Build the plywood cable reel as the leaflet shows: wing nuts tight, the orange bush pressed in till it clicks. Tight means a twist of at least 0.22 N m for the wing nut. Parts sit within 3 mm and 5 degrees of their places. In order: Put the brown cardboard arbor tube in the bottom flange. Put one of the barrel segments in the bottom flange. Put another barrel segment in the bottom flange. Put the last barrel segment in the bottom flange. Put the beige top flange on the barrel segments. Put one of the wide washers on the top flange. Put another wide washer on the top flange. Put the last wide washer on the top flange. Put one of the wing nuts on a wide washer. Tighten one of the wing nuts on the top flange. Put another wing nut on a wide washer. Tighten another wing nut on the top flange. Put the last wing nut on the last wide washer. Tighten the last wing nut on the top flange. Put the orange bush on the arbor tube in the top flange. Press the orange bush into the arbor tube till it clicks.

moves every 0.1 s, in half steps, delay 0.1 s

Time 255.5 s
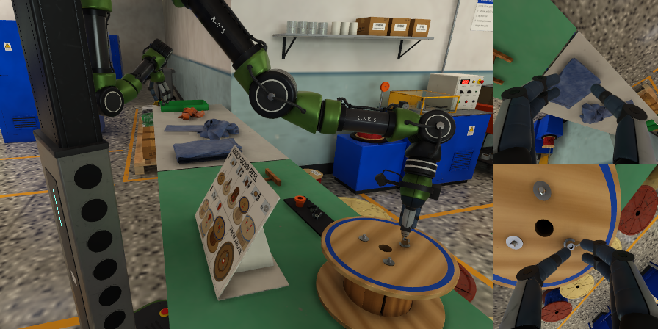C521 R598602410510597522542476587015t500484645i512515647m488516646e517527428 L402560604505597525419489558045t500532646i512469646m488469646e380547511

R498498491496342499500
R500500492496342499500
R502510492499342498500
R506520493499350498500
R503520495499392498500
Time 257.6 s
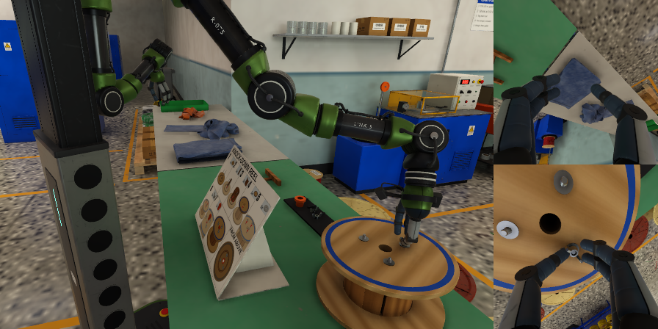C521 R598607410509597522535476591016t500482645i512515647m488516646e516527428 L402560604505597525419489558045t500532646i512469646m488469646e380547511

R498498506499658502500t500502500
R500498506499658502500
R500496506501658502500
R503496505501658502500
R503496503501658502500t500503499
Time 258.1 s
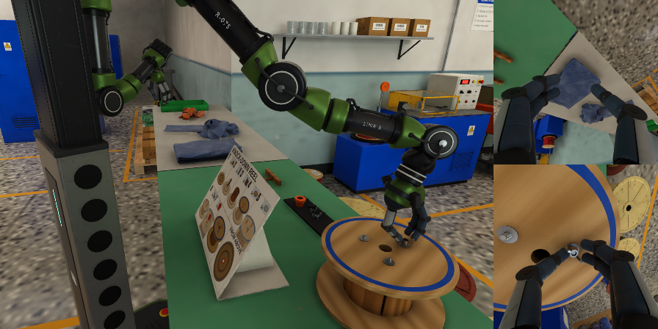C521 R599607411524597500597476499016t500483646i512515647m488516646e522522426 L402560604505597525419489558045t500532646i512469646m488469646e380547511

R504498501501658502500
R502496501502642501500
R498484499502560501500
R494472500502466501500
R492464498500392500500
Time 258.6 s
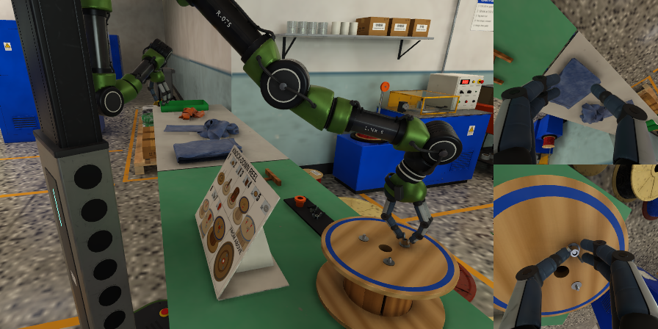C521 R600606411517597485572477435015t500483646i512515647m488516646e523521425 L402560604505597525419489558045t500532646i512469646m488469646e380547511

R490466499500358500500
R486476496500346500500t500501500
R486486496499344502500t500499500
R487494494498344501500
R489498495498342501500t500498500
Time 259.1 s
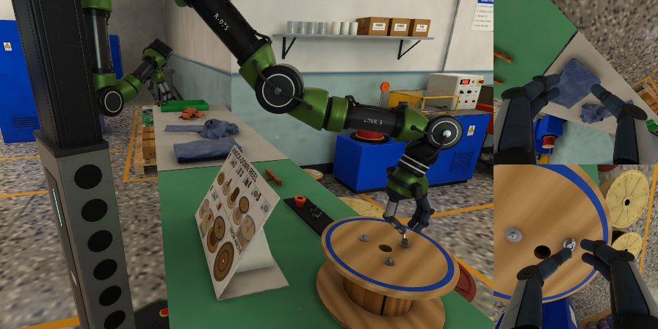C521 R599602411523597506594476523014t500485645i512515647m488516646e520524427 L402560605505597525419489558045t500532646i512469646m488469646e380547511

R491498494498342501500
R492498492498342501500
R494496490496342499500
R496496491496342499500
R498498491496342499500
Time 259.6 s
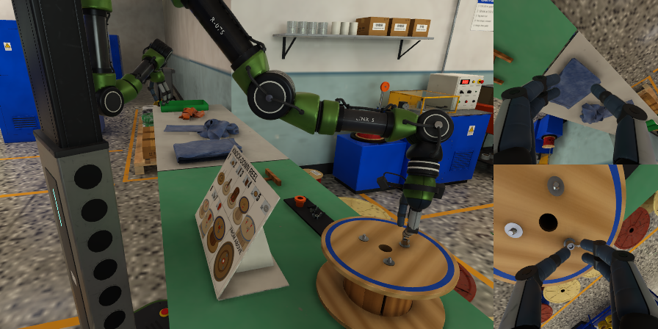C521 R598602410505597523522476595015t500483645i512515647m488516646e516528428 L402560605505597525419489558045t500532646i512469646m488469646e380547511

R502500492498342499500
R502512494499342498500
R504522493499358498500
R501528496497440497500
R496528499499536498500
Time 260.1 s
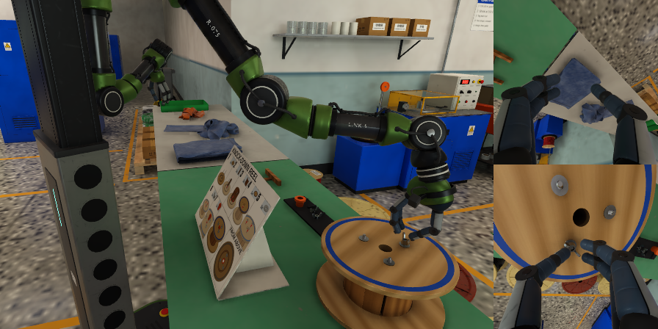C521 R598604409482597516428476566015t500483645i512515647m488516646e512530428 L402560604505597525419489558045t500532646i512469646m488469646e380547511

R491520502499608498500
R491510504501642498500
R491502504498654499500m500499500
R493500504498656501500t500501500
R495500505498658501500t500502500
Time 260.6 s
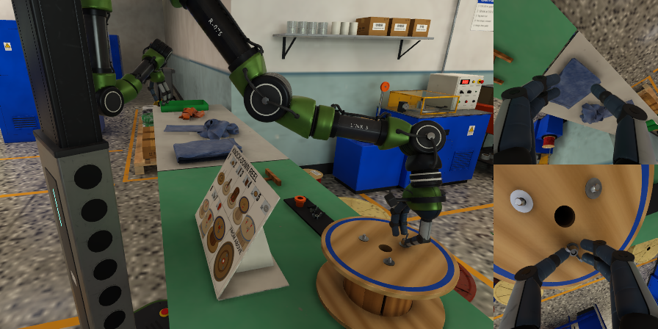C521 R598607410499597524492476597016t500482645i512515647m488516646e514529428 L402560604505597525419489558045t500532646i512469646m488469646e380547511

R495498505499658502500
R497498505499658502500
R498498506499658502500t500502500
R500498506499658502500
R501496504501658502500t500502500
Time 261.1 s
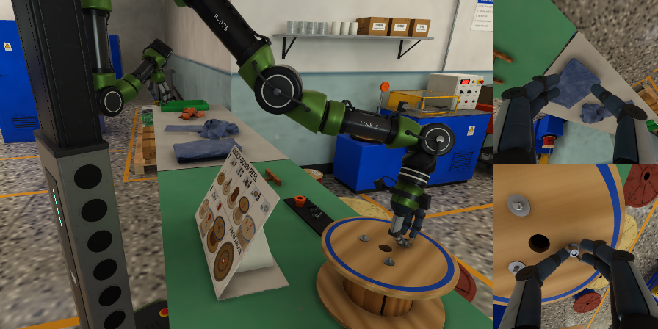C521 R598608411520597512583476550016t500483646i512515647m488516647e520524428 L402560604505597525419489558045t500532646i512469646m488469646e380547511

R503496505501658502500
R503496503501658502500
R504498501501658502500
R502496501502642501500t500503499
R498484499502560501500
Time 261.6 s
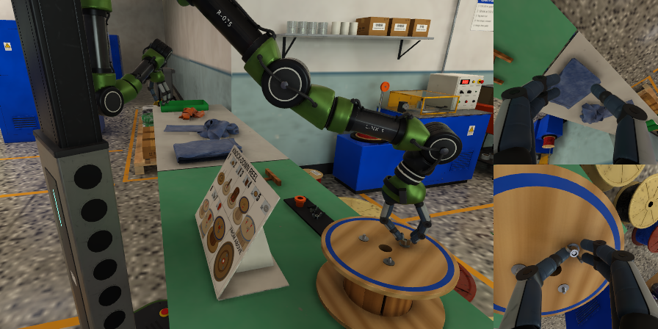C521 R600607411518597486577477441015t500483646i512515647m488516646e523521425 L402560604505597525419489558045t500532646i512469646m488469646e380547511

R494472500502466501500
R492466498500392500500
R490468499500358500500
R486476498500346500500t500500499
R486486496499344502500t500499500
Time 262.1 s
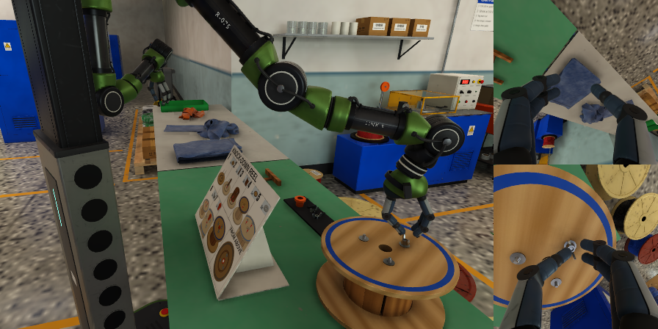C521 R600603411523597496595476481013t500485645i512515647m488516647e522522426 L402560605505597525419489558045t500532646i512469646m488469646e380547511

R487494494498344501500t500498500
R489496493498342501500
R491496494498342501500
R492498492498342501500
R494498492498342499500
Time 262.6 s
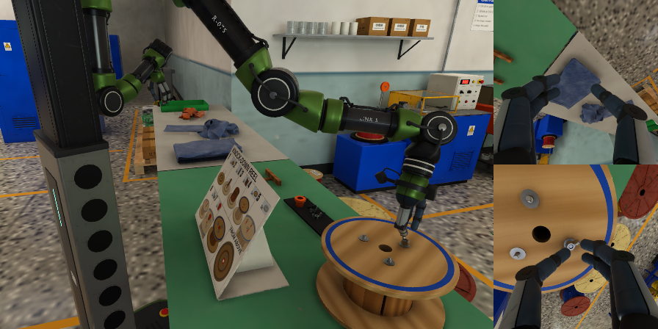C521 R598602410515597519560476576015t500483645i512515647m488516647e518526428 L402560604505597525419489558045t500532646i512469646m488469646e380547511

R496498491496342499500
R498498491496342499500
R502498492497342497500
R504510493499342498500
R504520493499350498500
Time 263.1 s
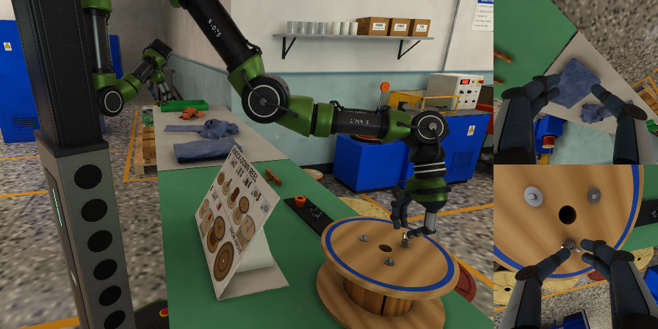C521 R598602409490597522459476588015t500483645i512515647m488516647e513530428 L402560604505597525419489558045t500532646i512469646m488469646e380547511

R503520495497392497500
hold
R499504498499476498500
R496500499501492498500
hold
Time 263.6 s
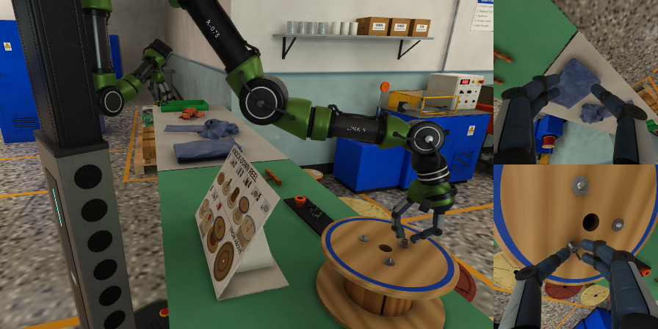C521 R599605408481597511417478551015t500483645i512515647m488516647e512530428 L402560604505597525419489558045t500532646i512469646m488469646e380547511

hold
hold
R494508500500548500500
R491516502499598502500
R491514504500636500500
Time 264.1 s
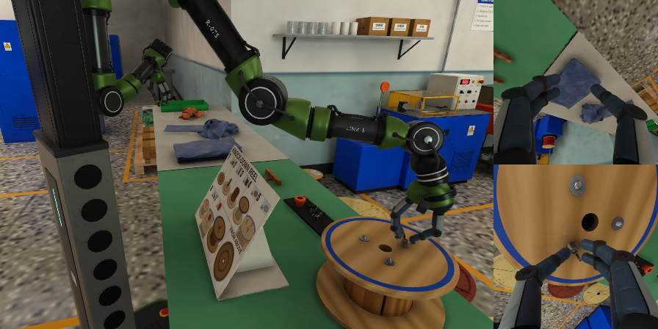C521 R598606408483597516429477566015t500483645i512515647m488516647e512530428 L402560604505597525419489558045t500532646i512469646m488469646e380547511

R493508504500652500500
R493502504498656499500t500501500
R495498505498658499500
R494498507498658501500
R496498507499658502500t500502500
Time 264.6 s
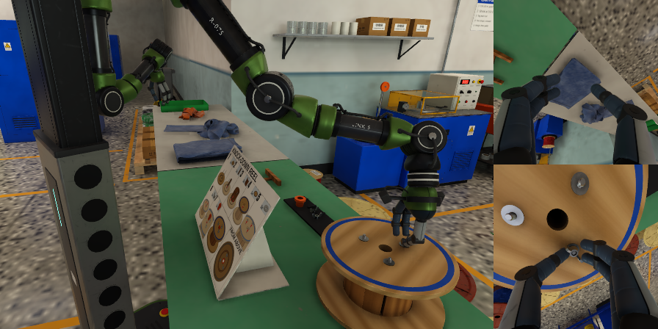C521 R598608410504597523514476596016t500482645i512515647m488516647e515528428 L402560604505597525419489558045t500532646i512469646m488469646e380547511

R498498506499658502500
R498498506499658502500
R500498506499658502500t500502500
R501498504499658502500t500503500
R503498503501658502500
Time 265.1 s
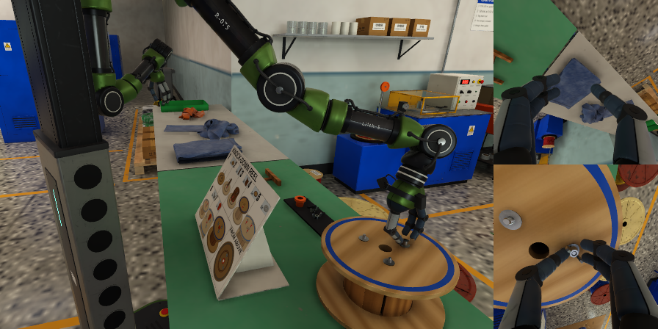C521 R599608411523597505595476521016t500483646i512515647m488516647e522522427 L402560604505597525419489558045t500532646i512469646m488469646e380547511

R503496503501658502500
R504496501502658501500
R504496501502642501500
R500484500502560501500
R494472498502466501500t500502499
